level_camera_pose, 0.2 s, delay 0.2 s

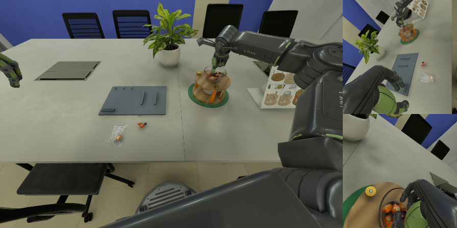R 237 348 602, 0 100 0, 38 0 93, 11, tips 18 28 107, 18 65 107, 6 44 67, -10 41 59, -22 40 54. L -409 166 227, 0 100 0, -72 0 -70, 29, tips 15 -25 125, 24 -68 125, 7 -69 125, -10 -40 66, -21 -39 59. Base. Head -16 50. Camera 506, 0 77 64, 100 0 0
R559587401500600500538500593011t500500500i500500500m500500500r500500500l500500500 L398542307500600500428500430029t500500500i500500500m500500500r500500500l500500500 B500500500 E500500

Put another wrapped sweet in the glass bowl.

R559586401500600500538500593014t500498500i499502500m500500506r500500504l501499504 Lr500500499l501500499
